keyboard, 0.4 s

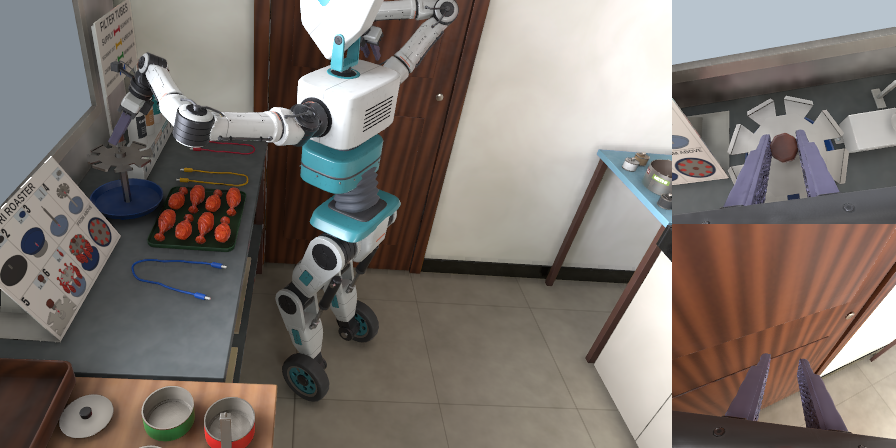R 199 594 1977, 35 71 61, 86 0 -50, 36. L -579 729 1380, -51 86 0, -1 0 100, 32. Base. Camera 1793, 6 58 81, 100 -10 0

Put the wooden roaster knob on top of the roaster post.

L> a1 f10 x31
